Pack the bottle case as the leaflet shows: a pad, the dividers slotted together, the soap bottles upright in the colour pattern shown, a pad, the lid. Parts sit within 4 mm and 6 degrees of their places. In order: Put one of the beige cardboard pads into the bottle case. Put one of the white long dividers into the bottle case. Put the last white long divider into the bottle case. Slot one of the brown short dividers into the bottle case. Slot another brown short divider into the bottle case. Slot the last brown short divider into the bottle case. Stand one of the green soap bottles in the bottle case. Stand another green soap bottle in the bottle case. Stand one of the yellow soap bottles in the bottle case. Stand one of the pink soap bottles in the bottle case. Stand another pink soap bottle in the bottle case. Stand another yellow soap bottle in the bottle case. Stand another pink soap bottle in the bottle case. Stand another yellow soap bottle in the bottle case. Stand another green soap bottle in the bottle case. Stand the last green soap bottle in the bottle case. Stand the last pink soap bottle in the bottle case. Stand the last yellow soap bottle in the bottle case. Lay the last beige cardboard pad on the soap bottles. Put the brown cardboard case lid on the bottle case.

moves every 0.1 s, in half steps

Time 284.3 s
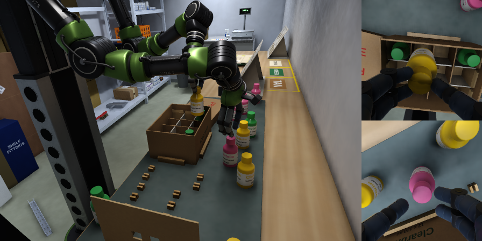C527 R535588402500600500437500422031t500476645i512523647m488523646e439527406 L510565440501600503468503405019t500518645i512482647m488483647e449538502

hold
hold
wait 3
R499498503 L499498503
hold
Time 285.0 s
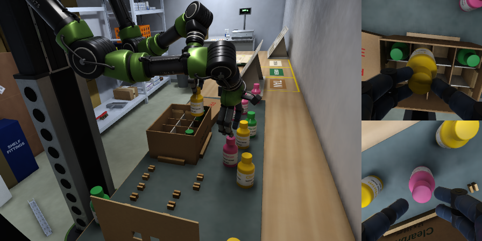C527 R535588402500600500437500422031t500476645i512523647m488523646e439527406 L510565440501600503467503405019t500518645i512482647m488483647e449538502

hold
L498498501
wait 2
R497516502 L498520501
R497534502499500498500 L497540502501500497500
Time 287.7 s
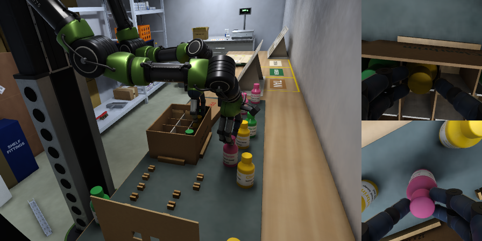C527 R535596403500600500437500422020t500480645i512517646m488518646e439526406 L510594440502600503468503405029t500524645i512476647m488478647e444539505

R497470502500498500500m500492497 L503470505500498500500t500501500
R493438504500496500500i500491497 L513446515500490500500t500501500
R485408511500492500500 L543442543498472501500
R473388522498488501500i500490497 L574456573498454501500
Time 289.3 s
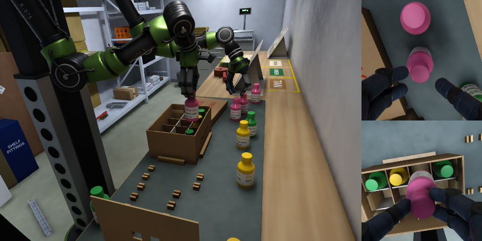C527 R505564428499600498461497408020t500481645i512517647m488517646e417538416 L557588484500600500565500424031t500525645i512476647m488476647e460535513

hold
hold
hold
R499520498501500497500 L497516502
R501544497500500496500 L496534500
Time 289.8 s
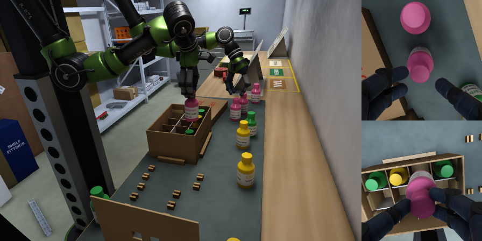C527 R505565428499600498461498408020t500481645i512517647m488517646e417538416 L557588484500600500565500424031t500525645i512476647m488476647e460535513

R501560497 L496548500
R501564497 L497544499
R499568498 L498530501
R499572498
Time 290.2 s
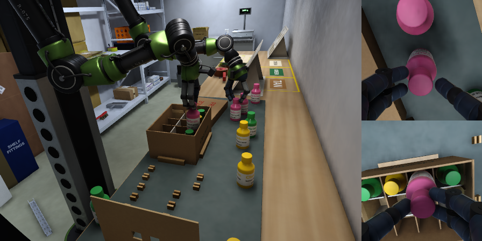C527 R506577427500600498461498408020t500481645i512517647m488517646e414539416 L557596484500600500565500424031t500525645i512476647m488476647e460535513

R497576499
R497578499 L497498499
R496570500
R498554501
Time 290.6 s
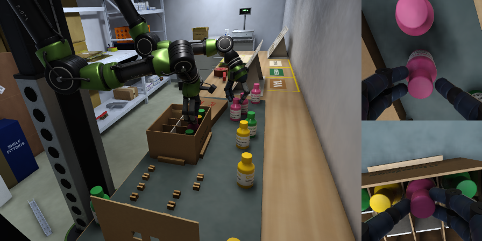C527 R506590427500600497461498408020t500481645i512517647m488517646e412540416 L557597484500600500565500424031t500525645i512476647m488476647e460535513

R498530501
hold
hold
hold
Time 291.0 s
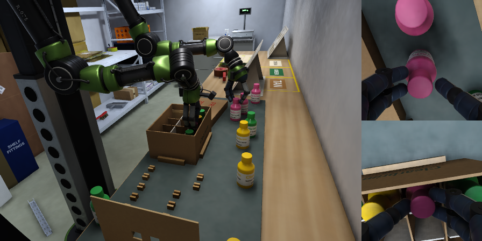C527 R506594428501600497461498408020t500481645i512517647m488517646e412540416 L557597484500600500565500424031t500525645i512476647m488476647e460535513

R497498499
Rt500511496i500490496m500491497 Lt500496500i500506499m500505499
Rt500504499i500497499m500497499 Lm500506499
Rt500499500i500501500m500501500 Lt500496501i500506500m500506500
Rt500498500i500502500m500502500 Lt500496500i500505500m500505500
Rt500497500i500503500m500503500 Lt500501500i500505500m500499500
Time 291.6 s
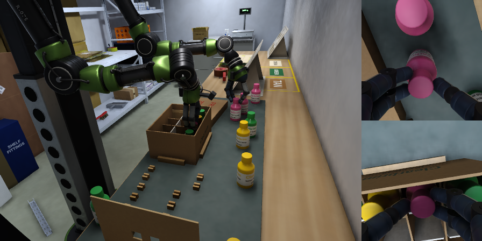C527 R506595427501600498461498408022t500479645i512518647m488519646e412540416 L557597484500600500565500424023t500521646i512481647m488481647e460535513

Rt500497500i500503500m500503500 Lt500494498i500504499m500504499
Lt500488496i500508497m500508497
Rt500499500i500504500m500502500 Lt500485494i500509496m500510496
R497494499i500503500 L497494499t500489496i500508497m500508497
R497470499500502500500m500501500 L496466498500502500500t500489496i500509496m500509497
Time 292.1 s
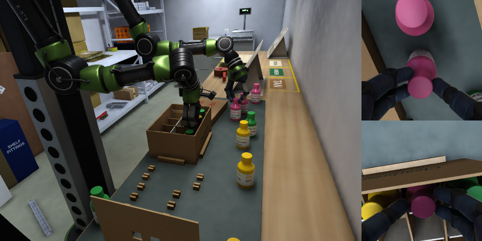C527 R506594427501600497461498408029t500476645i512523647m488522646e412540416 L557597484500600500565500424020t500519645i512482647m488482646e460535513

R502444492500504500500m500501500 L493432495500506500500i500510496m500510497
R526438460502510499500t500499500 L481398488500512500500
R552450422502518499500 L466378476500518500500t500488496i500511497m500511497
R573468390502528499500 L446376457501522502500t500486495i500512496m500512496
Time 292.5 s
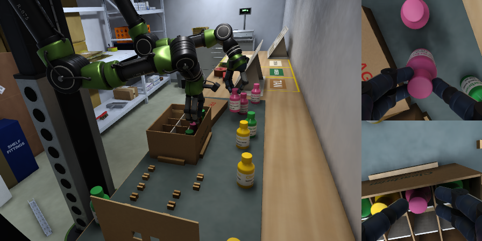C527 R510585422501600498456499410031t500476645i512524647m488523646e416538414 L554582482500600500560500420020t500519645i512482646m488482646e459536513

R585480374501532502500 L429384439501526502500t500485494i500513495m500513495
R588490367501536502500 L410404427501526502500
R590496366502536499500 L398420418501528502500
R586502371502536499500 L388438412501530502500
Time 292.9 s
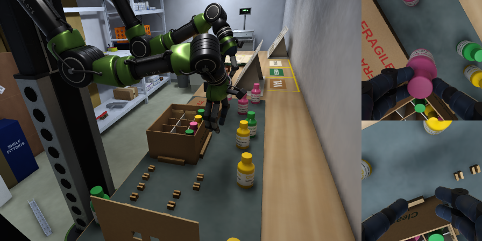C527 R526583399499600500438499421031t500475645i512524647m488523647e431531406 L541564470500600501547500412019t500519645i512483646m488482646e454537511

R581508378502534499500 L383450408501530502500
R569518399499528498500 L381466407501530502500
R552524422499520498500 L380476405501530502500
R530520455 L379488403501530502500
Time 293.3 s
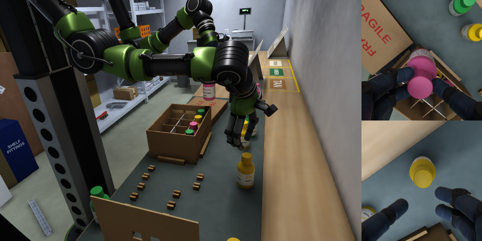C527 R539586380499600501426500433031t500475645i512524647m488523647e445520396 L521557454501600502531501405019t500519645i512483646m488482646e447539508

R511508480 L377498404501528502500
R501502497499502498500 L382512409501526502500
L391522417499522503500
L411536433499518503500
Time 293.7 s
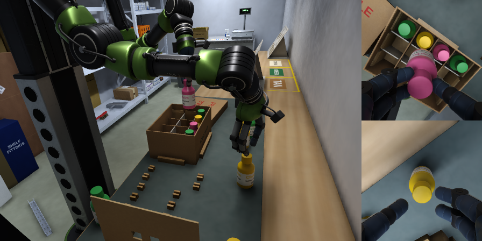C527 R541588377500600501424500435031t500475645i512524647m488523647e447518395 L503558440501600503517503401019t500519645i512483646m488482646e440541506

L436542451499514503500
L464534472
hold
hold
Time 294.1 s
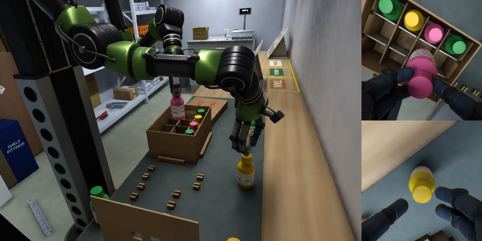C527 R541588378500600501424500435031t500475645i512524647m488523647e447518395 L492565431500600503509503400019t500519645i512483646m488482646e436541506

hold
R497496502
R497500502 L497500502
R497516502 L499520503
R498532504497498499500 L500542504497502499500
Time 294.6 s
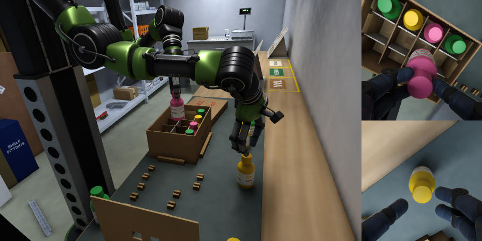C527 R541588378500600501424500435031t500475645i512524647m488523647e447518395 L492565431500600502509502400019t500519645i512483646m488482646e436541506

R498542504 L500558504
R498540504 L500564504
R498528504 L499568503
L498572501
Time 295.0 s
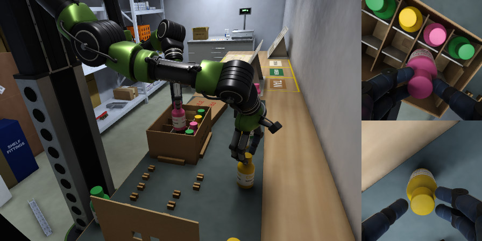C527 R541596378500600499425499434031t500475645i512524647m488523647e449516394 L493577431500600501508502400019t500519645i512483646m488482646e434542509

L497578502
L497578502
L498568501
L498552501
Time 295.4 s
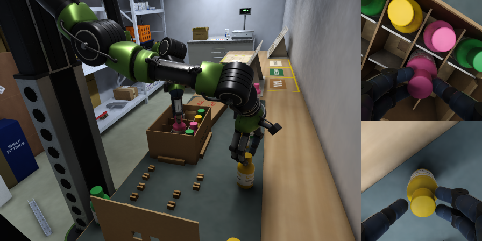C527 R541596378500600499425500434031t500475645i512524647m488523647e449516394 L493590431500600502508502400019t500519645i512483646m488482646e432542511

L498530501
hold
L498502501
hold
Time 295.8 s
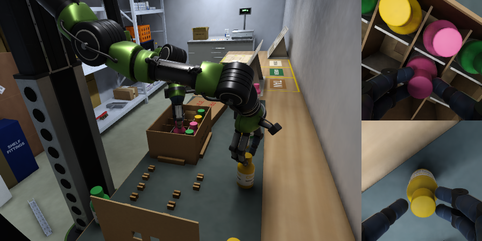C527 R541596378500600499425500434031t500475645i512524647m488523647e449516394 L493595431500600501508501400019t500519645i512483646m488482646e432542511

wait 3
Rt500504500i500494499m500495500 Lt500493498i500507498m500507498
Lt500501500i500501500m500501500
Ri500494500 Lt500501500i500498500m500498500
Rt500504500i500495500m500495500 Lt500502500i500497500m500497500
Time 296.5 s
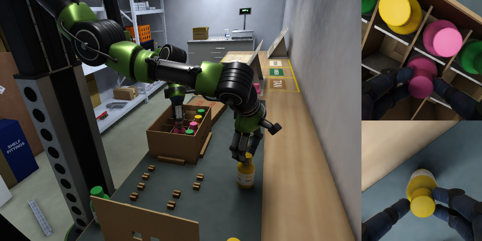C527 R541596378500600499425500434024t500478645i512520647m488519647e449516394 L493595431500600501508501400022t500521645i512482647m488481647e432542511

Rt500499500i500501500m500495500 Lt500502500i500496500m500496500
Ri500499500m500499500
R498498501t500506498i500494498m500496498
Rt500513496i500490497m500493497 Li500498500
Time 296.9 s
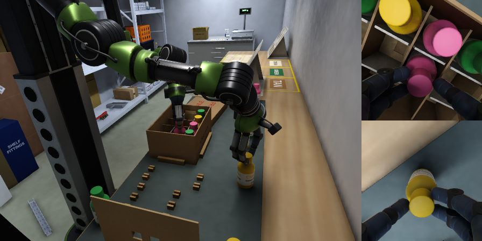C527 R541596378500600499425500434023t500478645i512518647m488518647e449516394 L493595431500600501508501400028t500523645i512478647m488478647e432542511

Rt500512496 Lt500501500
Rm500493497
R496490505497498495500i500490497m500492498 L499484503t500501500m500499500
R493476508492492486500t500510497m500492497 L499458503t500501500
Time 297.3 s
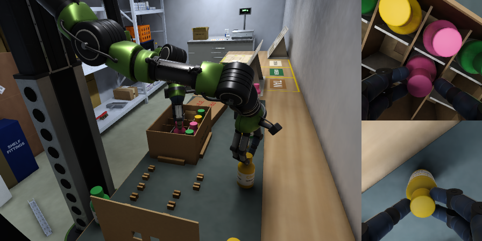C527 R541596378501600499425500434020t500480644i512518647m488517646e448516395 L493594431500600501508501400029t500524645i512477647m488477647e432542511

R486464520479478475500m500491497 L516442521500494500500
R479464535464460465500t500511497 L546448550500484500500
R470468549451444461500t500512496i500489496 L576464581499474498500
R466470558443434464500t500514495i500488495m500489496 L597478599499468498500
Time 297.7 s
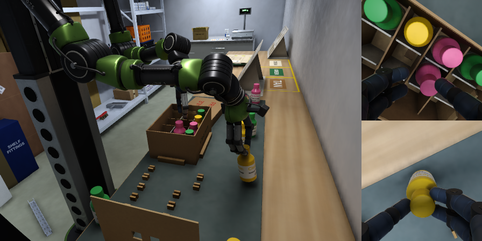C527 R539591382521596483440499420020t500480645i512518647m488517646e434529402 L500586438500600501516501401031t500524645i512477647m488476647e433542512

R467472560437428467500i500487495 L607486607498464497500
R467474560436422472500 L610490610498460497500
R466476558433420476500 L610494610498458497500
R468476557434418480500 L610494610498456497500
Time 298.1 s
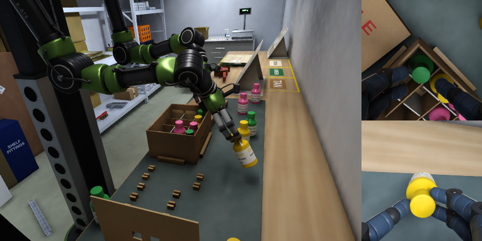C527 R534586392550579465479472406020t500481645i512518647m488517646e417538411 L519584457501600499538499408031t500524645i512477647m488476647e436542514

R465476556433416483500 L610494608498454497500
R467476555433414483500 L610496610498454497500
R467476555432414486500 L612496609500454496500
R467476555433414487500 L610498610500452496500
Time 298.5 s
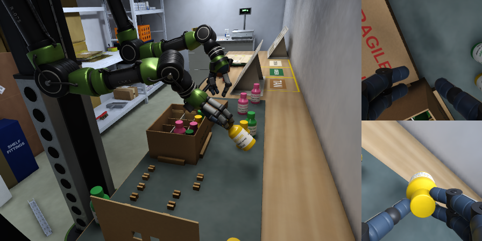C527 R529581402575558469519436425020t500481645i512518647m488517646e404541415 L539583476502600498562497422031t500524645i512477647m488476647e444541515

R469476554432412490500 L610500610500452496500
R469476554432410493500 L610500608497452495500
R470476552433410495500 L611500607497454495500
R468476553434410496500 L611500607498454497500
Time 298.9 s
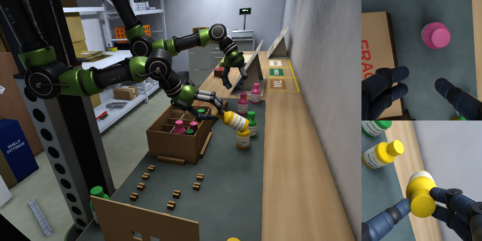C527 R524577412588546493543413475020t500481645i512518647m488517646e396543416 L558584495505600497582494443031t500524645i512477647m488476647e455537517

R471476553433410499500 L612502609500456496500
R471474553434410501500 L610504610500456496500
R472474552435410502500 L609506606500460496500
R471474553436410504500 L604506602500464496500
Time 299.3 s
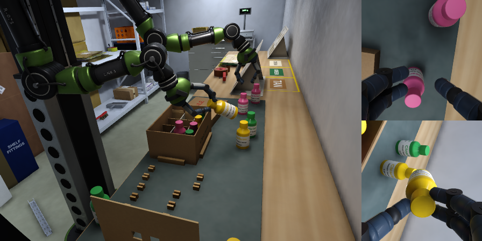C527 R519573422584550523540416535019t500481645i512518646m488517646e394543416 L578585514507600497594493466031t500524645i512477647m488476647e471530521

R472474555437412506500 L593510592500468496500
R473474557435412507500 L577514576500474496500
R474472556436412509500 L552514551501482497500
R473474557437412510500 L526508526
